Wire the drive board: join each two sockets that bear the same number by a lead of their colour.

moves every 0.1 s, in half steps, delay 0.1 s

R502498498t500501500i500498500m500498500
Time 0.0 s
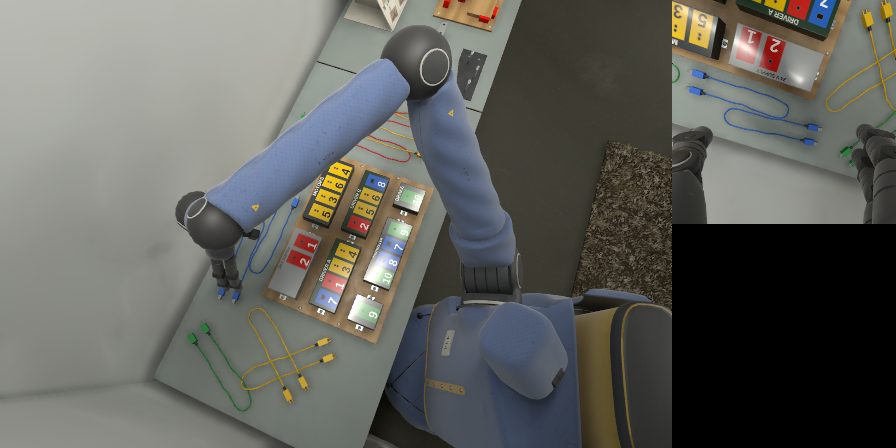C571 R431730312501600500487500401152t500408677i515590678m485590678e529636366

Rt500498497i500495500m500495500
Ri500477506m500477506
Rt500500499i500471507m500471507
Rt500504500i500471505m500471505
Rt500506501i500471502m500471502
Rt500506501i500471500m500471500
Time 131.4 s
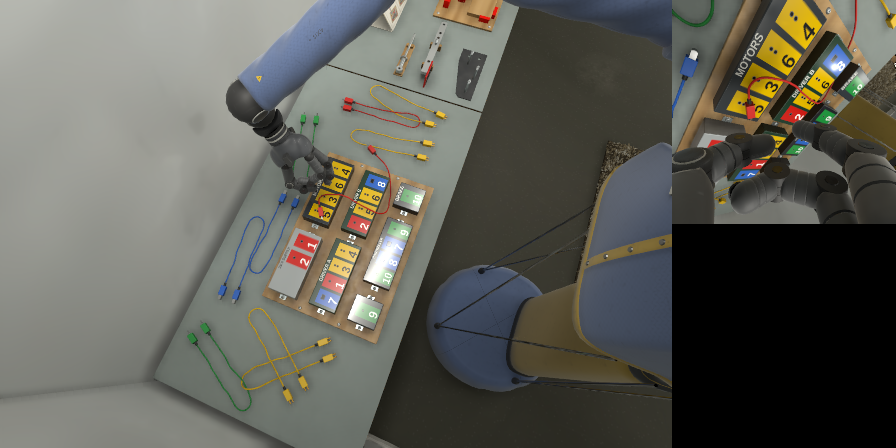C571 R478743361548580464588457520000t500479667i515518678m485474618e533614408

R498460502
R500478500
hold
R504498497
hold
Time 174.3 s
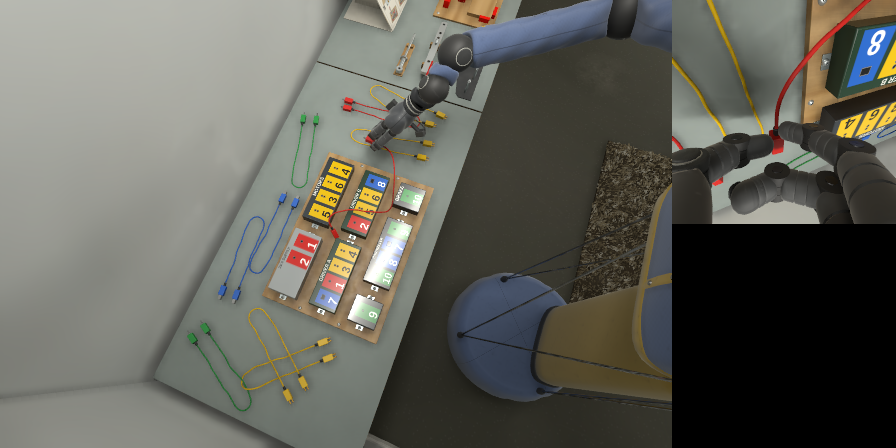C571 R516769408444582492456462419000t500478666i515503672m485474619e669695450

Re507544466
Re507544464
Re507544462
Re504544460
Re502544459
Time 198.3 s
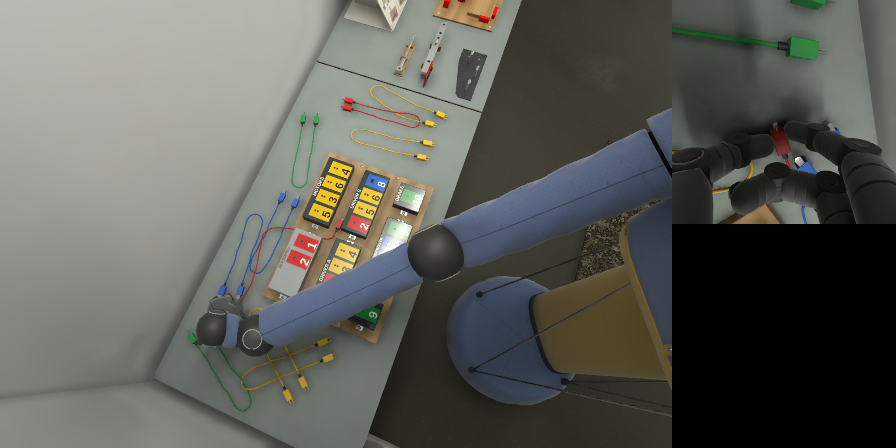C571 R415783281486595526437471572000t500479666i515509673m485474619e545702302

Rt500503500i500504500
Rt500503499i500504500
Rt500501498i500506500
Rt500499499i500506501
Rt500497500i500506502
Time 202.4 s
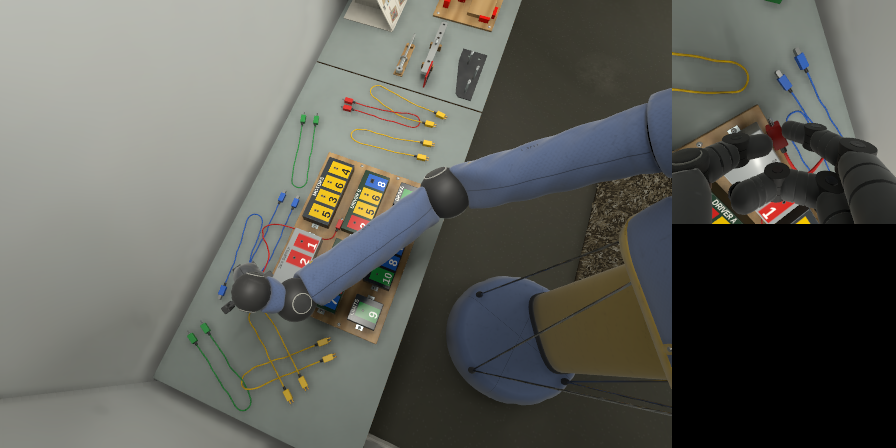C571 R439753298478594525442466574000t500477666i515506674m485474618e556716342

R604452560497492513500e569524619
R604452560497490515500e575520617
R602452561495490517500e583518608
R600450561495490517500
R598442560496490519500
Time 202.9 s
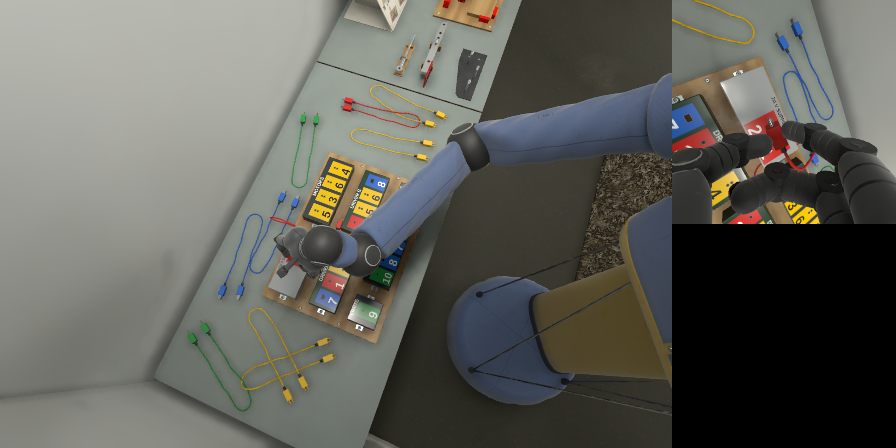C571 R465741314462591518441461571000t500477666i515506674m485474618e575722375

R595434554496488521500
R585420548496488521500
R572408542498490521500e559488570
R556392534499490523500e539480561
R541382522499488523500e523482544
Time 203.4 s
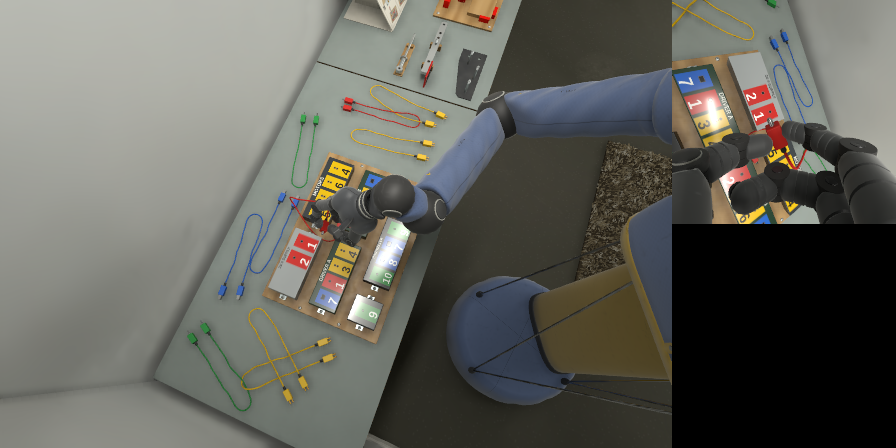C571 R486721328444582509442453566000t500477666i515506674m485474618e596723397

R525380511499488523500
R513376505499490525500
R506372501499490525500e479486506
R504372499500492522500e470484502
R504374499500492522500e467486497
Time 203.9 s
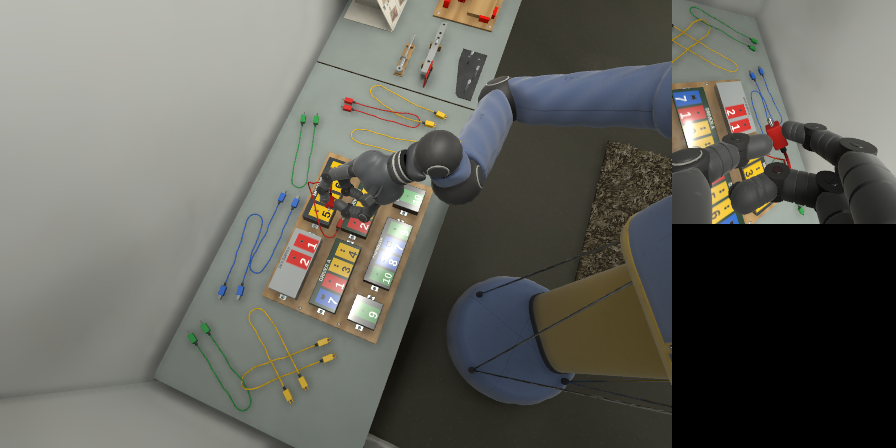C571 R489690331428569501446443562000t500477666i515506674m485474618e597718405

R505372497500492522500e462486492
R505372497500492520500e455482489
R504374497500492520500e448478486
R504374497500494518500
R504376497499494516500
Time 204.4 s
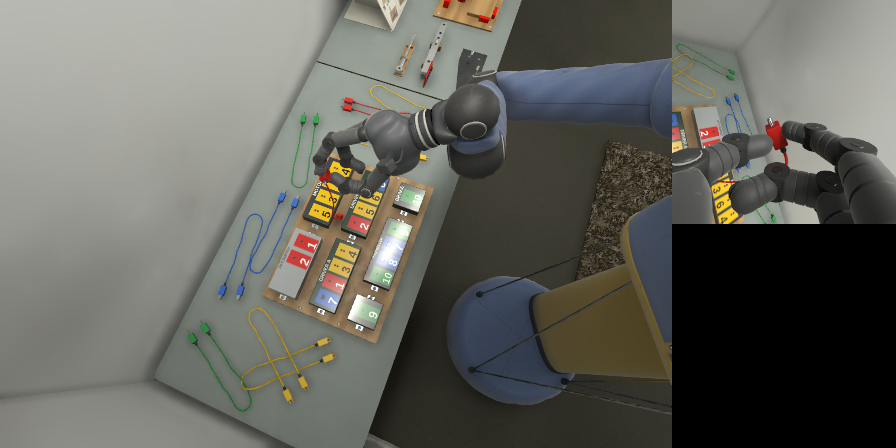C571 R489657331417555495453434559000t500477666i515506674m485474618e585711404

R505382497501496514500e436462487
R505400495500496510500e443462489
R501436494501498506500
R496474491501498504500
R491496486502498502500
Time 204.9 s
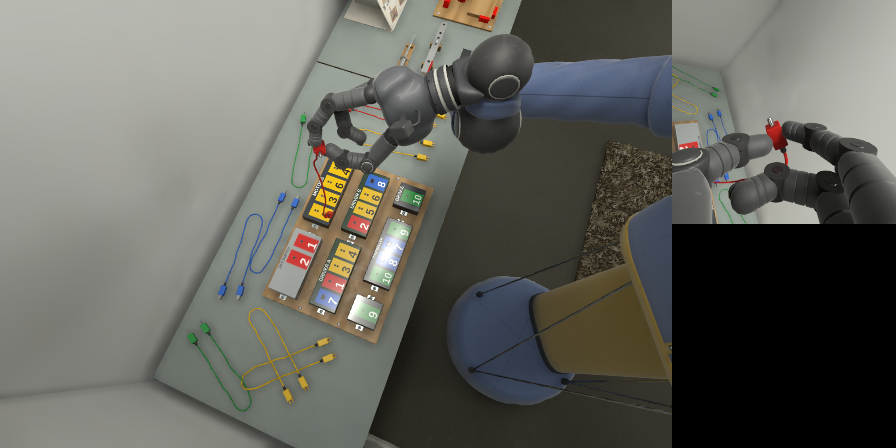C571 R489634330412548492457430557000t500477666i515506674m485474618e569701402

R486498480502498502500
R478496472504498501500
R472498465506498501500
R465496460508496500500
R460498453511494502500
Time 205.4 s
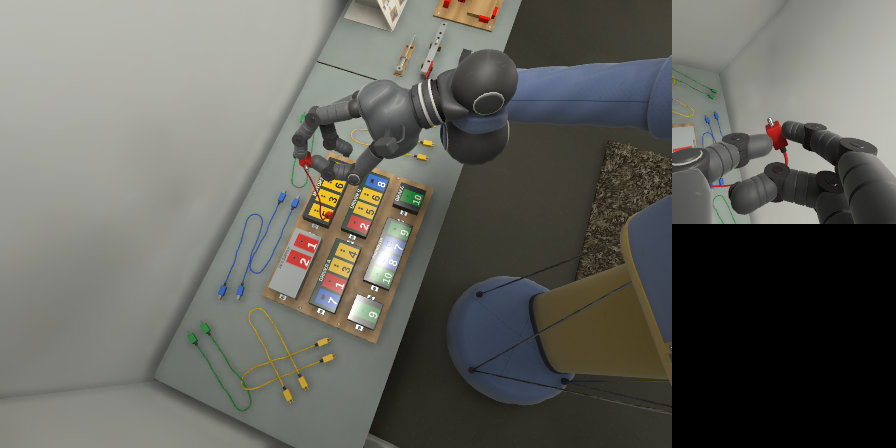C571 R483634324412547493456428554000t500477666i515506674m485474618e565700397

R452496446513492502500
R447496439515492501500e463502448
R439494433519490502500e459500439
R432496428521488504500e461504428
R427498421525486503500
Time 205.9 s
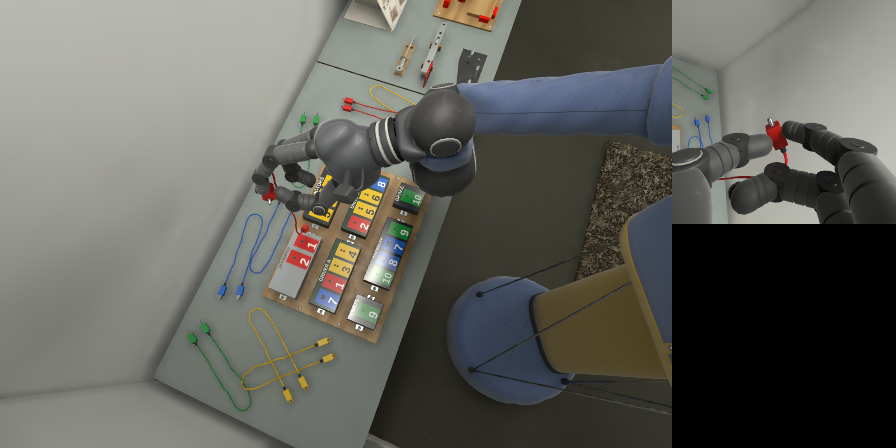C571 R468634310412547493454421540000t500477666i515506674m485474618e555698386

R419498414527484503500
R414500409531482502500
R411506404533480503500
R414516407531482504500
R419524414529482504500
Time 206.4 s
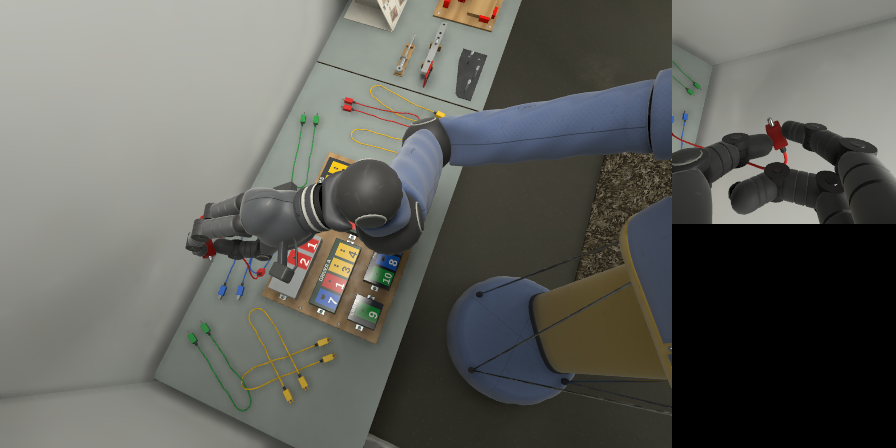C571 R446636287412548493452413510000t500477666i515506674m485474619e545698363

R429530423526484505500
R437534429523486503500
R442536438519490504500
R448536445517492503500
R455536452515492503500
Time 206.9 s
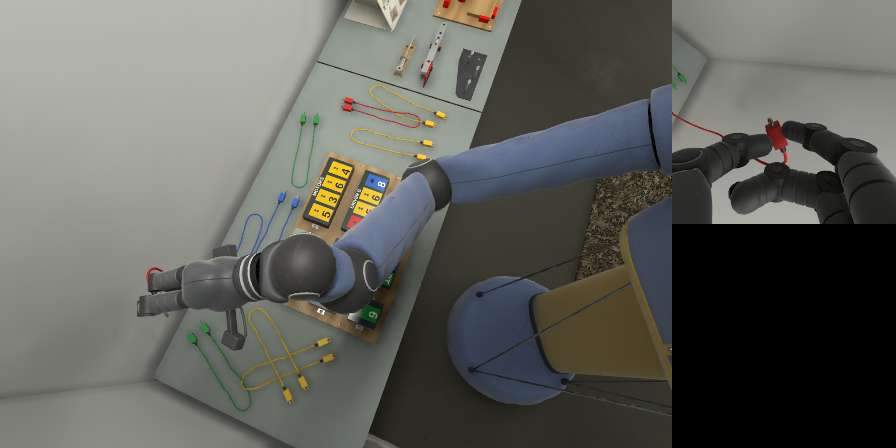C571 R428645268412547493454412486000t500477666i515506674m485474619e543703340

R463532457513492502500
R470530463509494502500
R476526470507496503500
R483520477
R486514482502498502500
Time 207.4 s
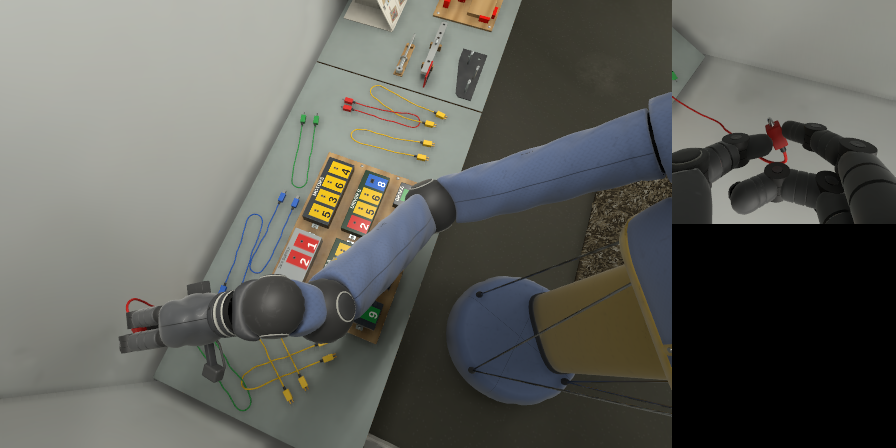C571 R418653259412547492456414476000t500477666i515506674m485474619e545705329

R491508487502498500500
R496504491
hold
R503498495
R504496497
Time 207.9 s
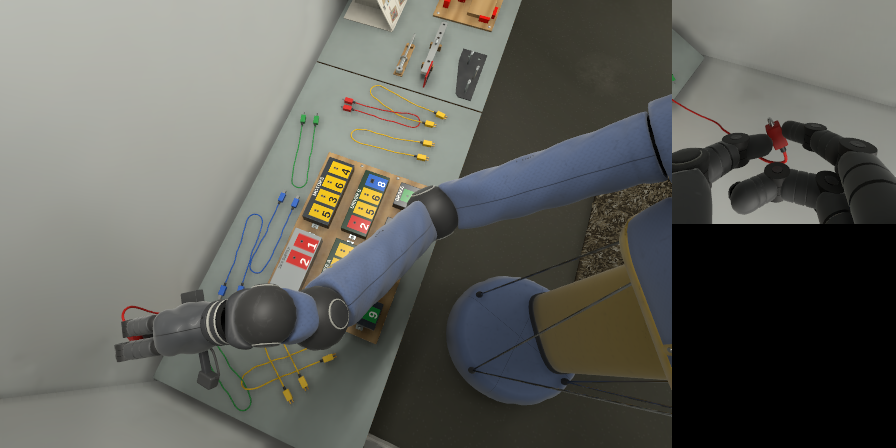C571 R416655256412547492456414475000t500477666i515506674m485474618e546706326

hold
hold
hold
hold
hold
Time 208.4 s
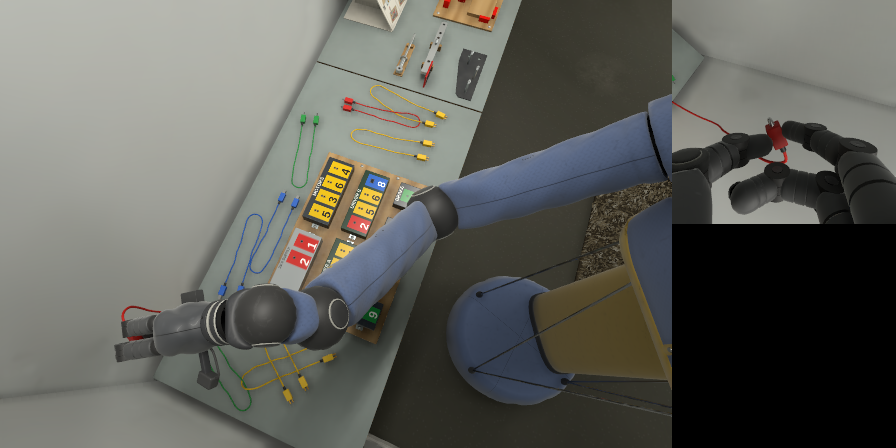C571 R416655256412547492456414475000t500477666i515506674m485474618e546706326

hold
hold
hold
hold
hold
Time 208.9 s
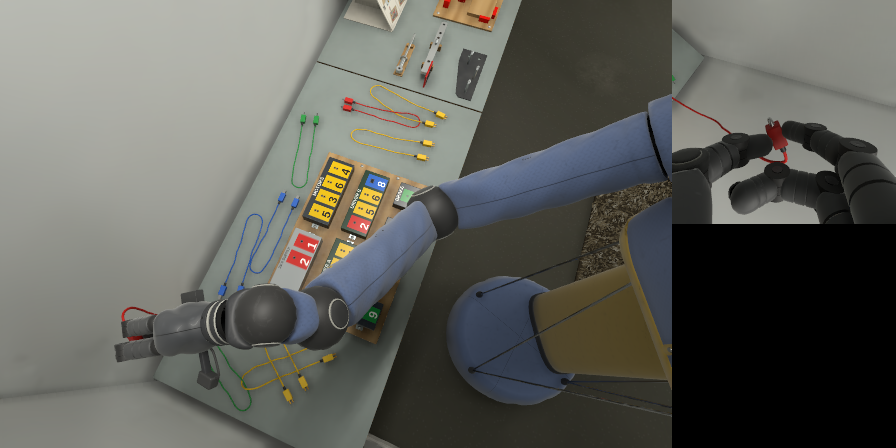C571 R416655256412547492456414475000t500477666i515506674m485474618e546706326

hold
hold
hold
hold
hold
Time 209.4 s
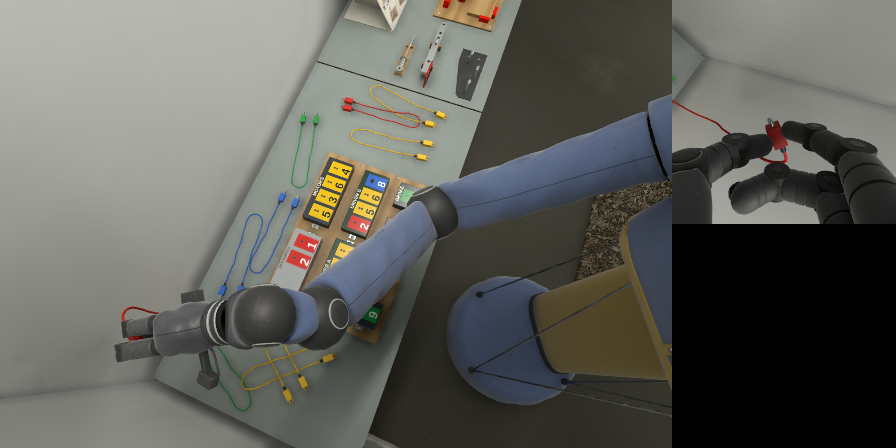C571 R416655256412547492456414475000t500477666i515506674m485474618e546706326

hold
hold
hold
hold
hold
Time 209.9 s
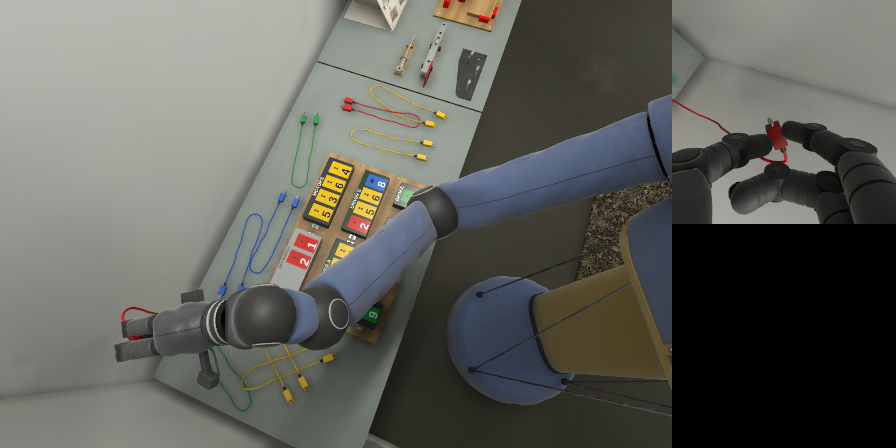C571 R416655256412547492456414475000t500477666i515506674m485474618e546706326

hold
hold
hold
hold
R507510494e510510488
R513528491e516518491
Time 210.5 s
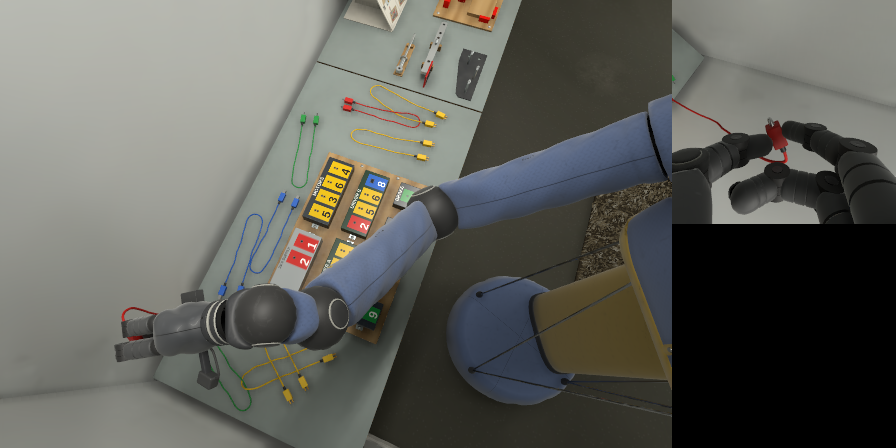C571 R416656256412547492456414475000t500477666i515506674m485474619e546706326

R518550486e528530496
R522566485e535538503
R526584489e548548505
R531592494e556554505
R542590504502500498500e556550515
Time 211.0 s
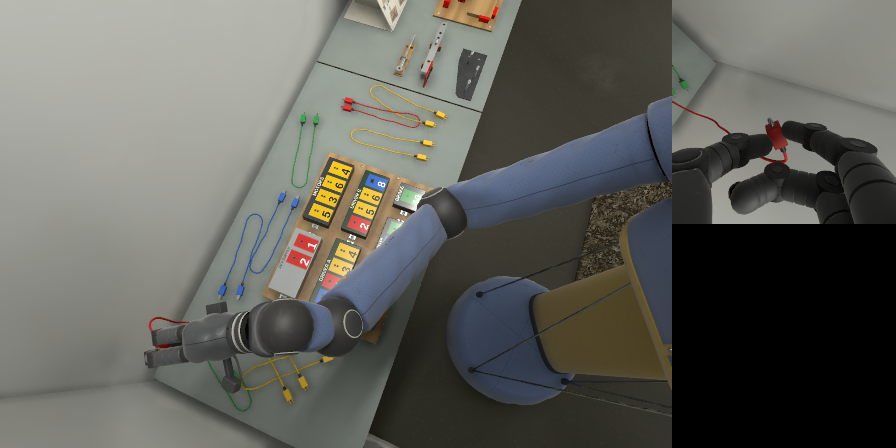C571 R421673254412547492456414475000t500477666i515506674m485474618e553714328

R554584514501502496500e553544528
R563576520500504492500e545534540
R568574523500504488500e536526548
R568568525501504484500e527516552
R571568526500504482500e521508555
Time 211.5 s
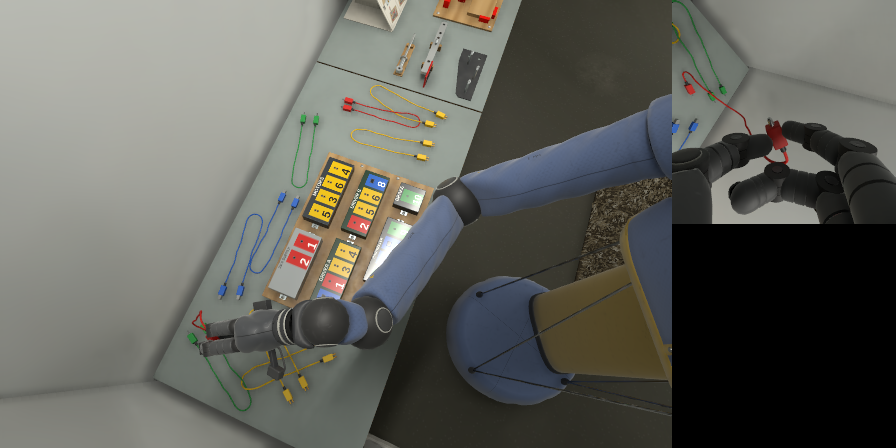C571 R435695259415553494450417476000t500477666i515506674m485474618e564723339

R571564526500506482500e516502556
R570566524502506481500
R571568520502508479500
R570568514501508477500
R570570504501508475500
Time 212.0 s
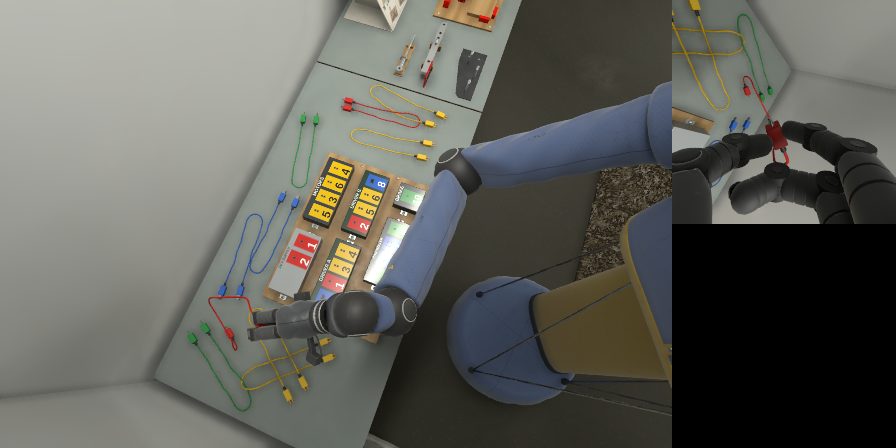C571 R454714267425566499436426478000t500477666i515506674m485474618e566722357

R569570488501508475500
R565568470501508475500
R563568459501508475500
R559566449501508477500
R558566443501508477500
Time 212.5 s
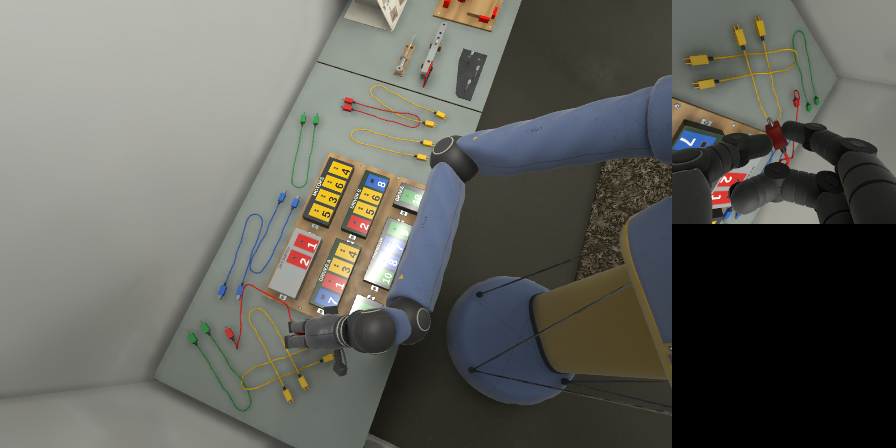C571 R471733262439579505421441482000t500477666i515506674m485474618e564718364

R555564442501508477500
R557564439501508477500e496514442
R557566441504508479500e499514443
R555566442502508481500e510520441
R552572446503508483500e523530440
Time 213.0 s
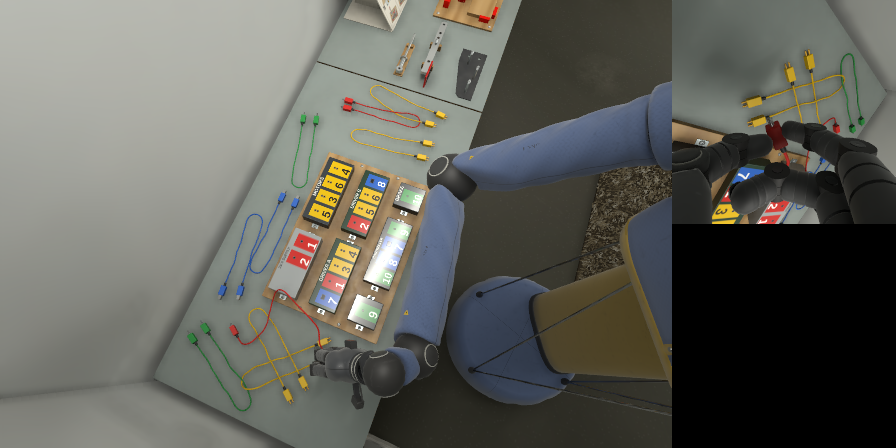C571 R485751248455589511411457487000t500477666i515506674m485474618e561719352

R547578452503506485500e531536441
R537584462503506485500e542540445
R529584472502504487500e548542447
R519574482
R513560491500502498500
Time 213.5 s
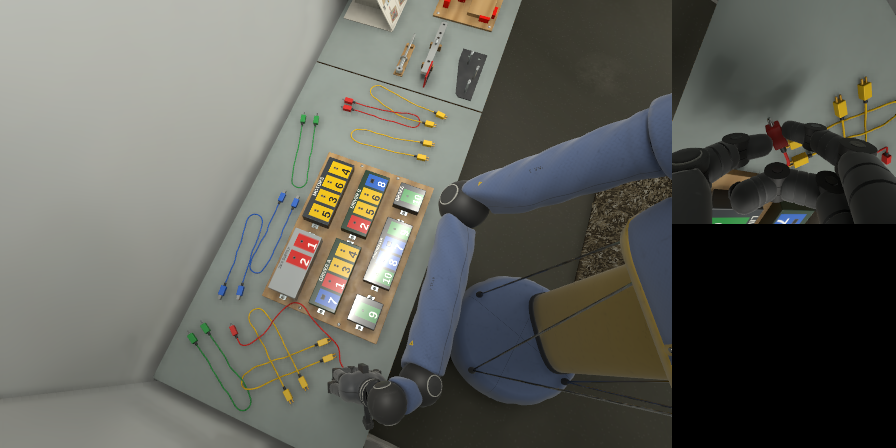C571 R496773238467593515406469491000t500477666i515506674m485474618e569727338

R505542497
R504530497500500500500
R502514498
R502504500
Rt500504500
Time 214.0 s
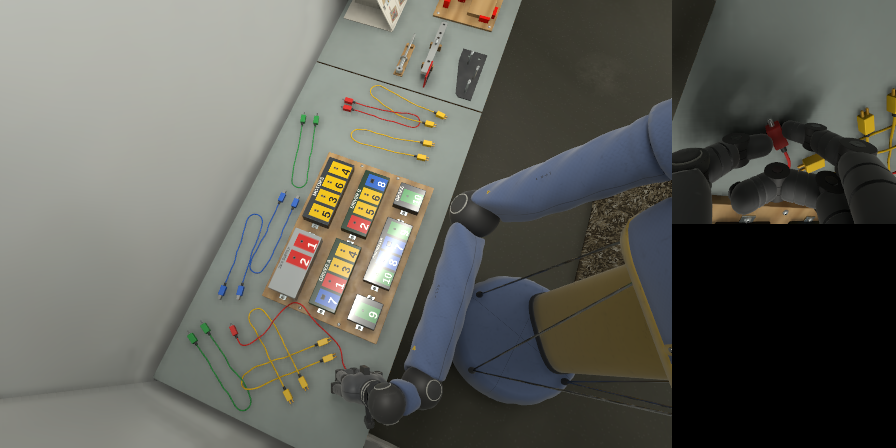C571 R496782238468594516405469492000t500477666i515506674m485474618e576732334

Rt500507499
Rt500510498i500505501
Rt500511497i500506501
Ri500506501
Rt500504498i500506501
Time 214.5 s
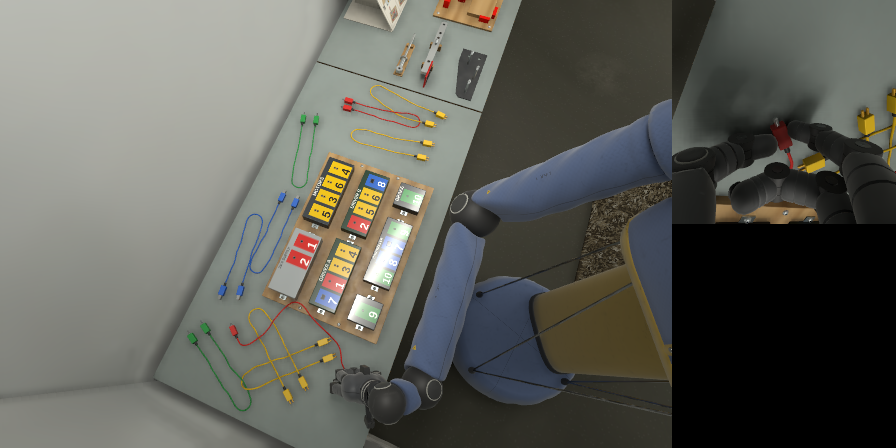C571 R496782238468594515405469491000t500483666i515514676m485474618e576732334

Rt500498499i500506501
Rt500495500i500506501
Rt500494500i500504500
Rt500495502i500499500
Rt500498501i500498500
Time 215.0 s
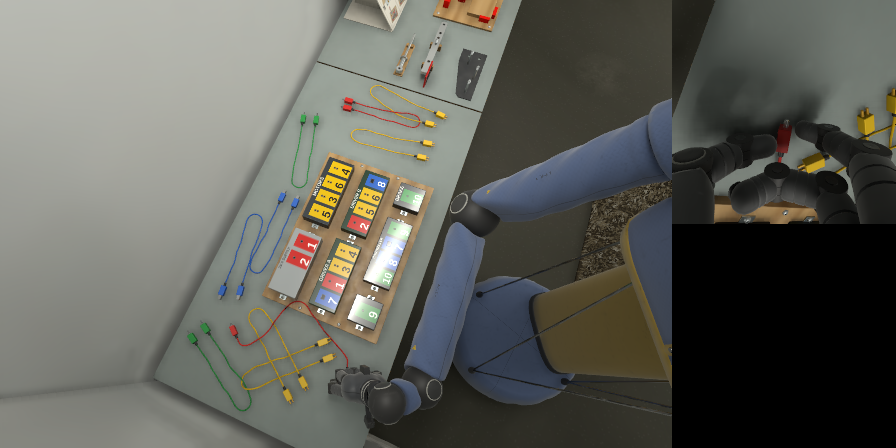C571 R496782238468593515405469491000t500480665i515521677m485474618e576732334

Ri500497501
Rt500500501
hold
hold
hold
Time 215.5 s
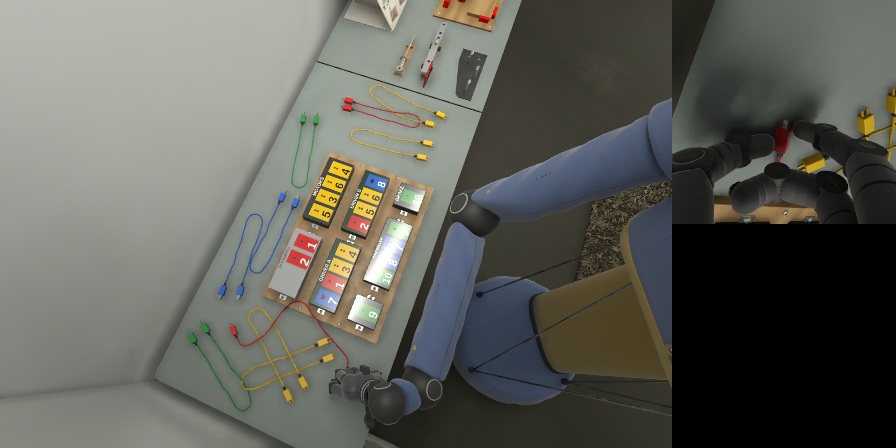C571 R496782238468593515405469491000t500479667i515519678m485474618e576732334

R502482498
R502462498
R502440498
R504426497
R502410498e448460515
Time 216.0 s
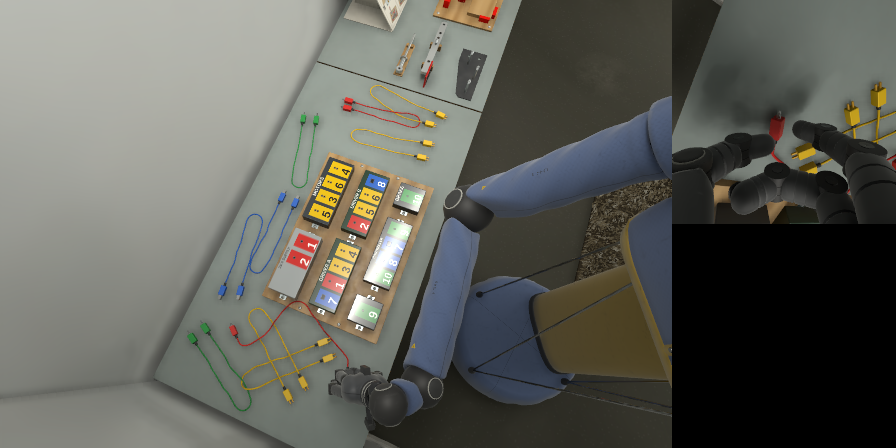C571 R496774238468593515405469491000t500479667i515518678m485474618e572729336

R502406500e446458513
R502412498e455462507
R504422497e482484500
R504430497e518516490
R504448499e545540481
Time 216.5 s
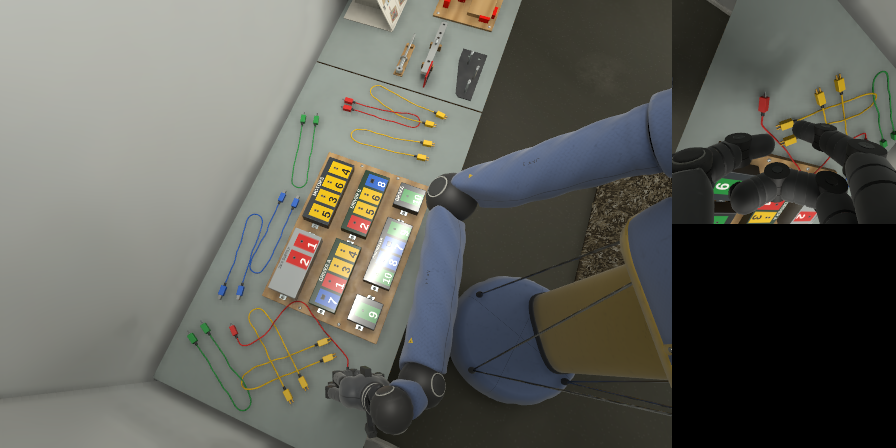C571 R496752238468593515405469491000t500479667i515518678m485474618e560720340

R504460497e555546470
R502464498e567552456
R502472500e561544457
Re534524477
hold
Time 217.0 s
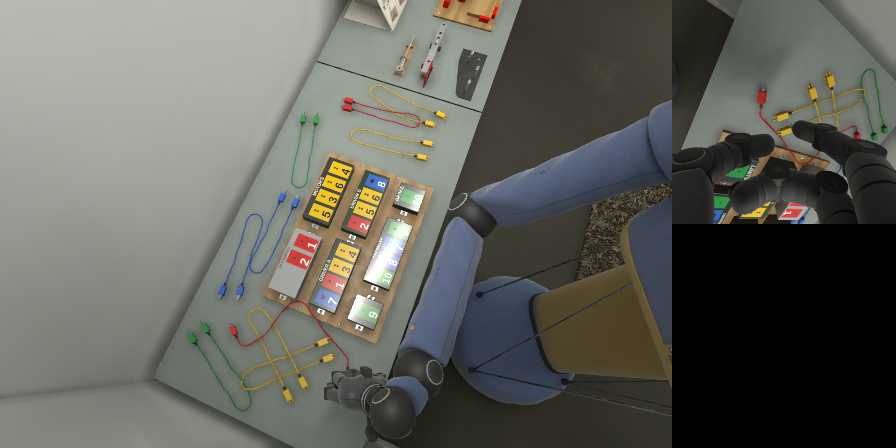C571 R496743238469594515405470492000t500479667i515518678m485474618e574731332

hold
hold
hold
hold
hold
R501498496
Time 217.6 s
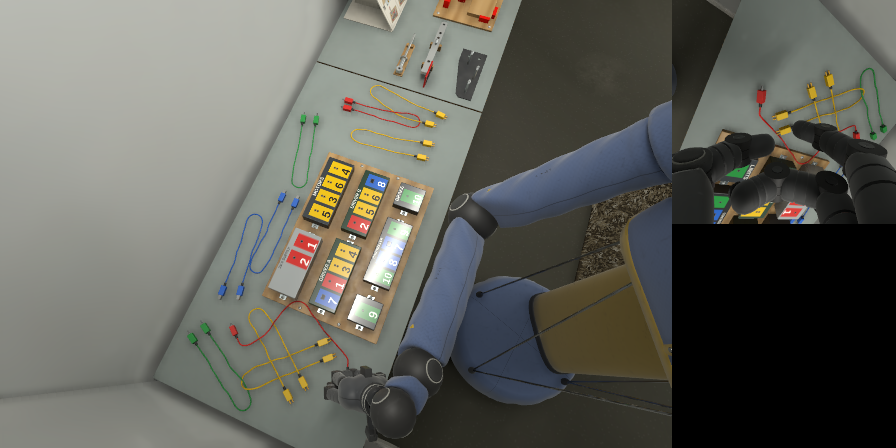C571 R496743238468594515405469491000t500479667i515518678m485474618e575731332

hold
hold
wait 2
R499496496500500502500
R493494493501500504500
R486492491502498508500
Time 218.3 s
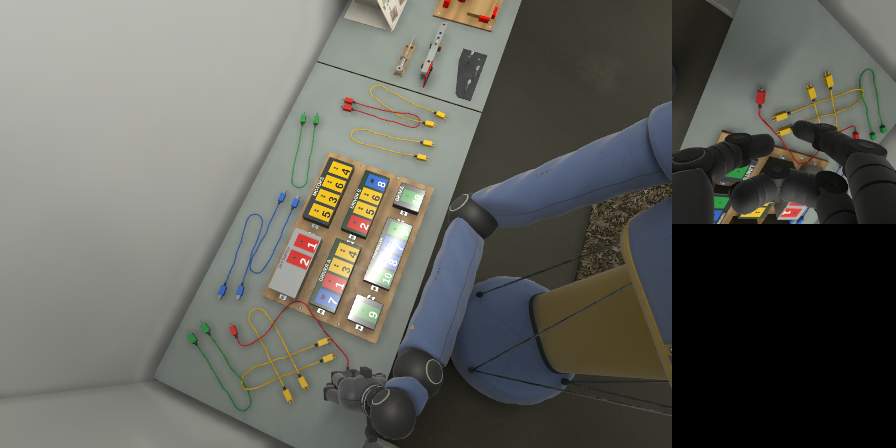C571 R496743238468593515405469491000t500479667i515518678m485474618e575731332

R477490488504496509500e485490499
R471488486504496511500e483488497
R463486481503494516500e477484499
R458484476504492518500e470480502
R454482473504492520500e465476501
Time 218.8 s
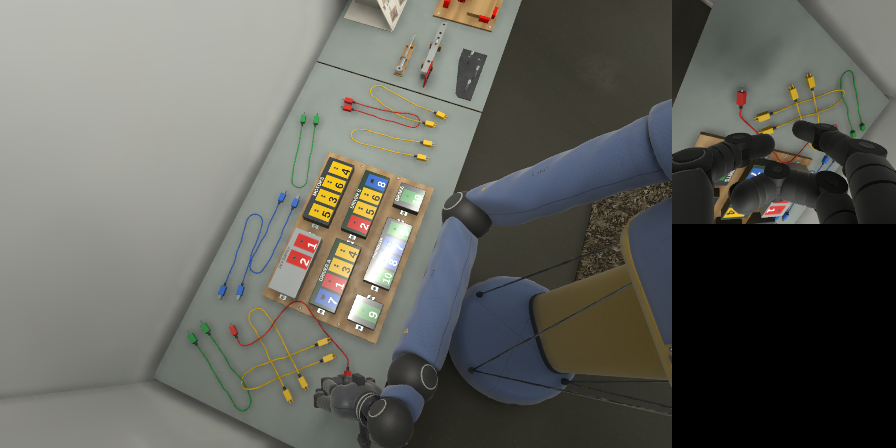C571 R489741235459589517409460488000t500479667i515518678m485474618e569727332

R449478470504490522500e464470501
R446478466504488522500e462468504
R441476463503486524500e458464504
R441478461503486524500e454462505
R441480461502484522500e455458507
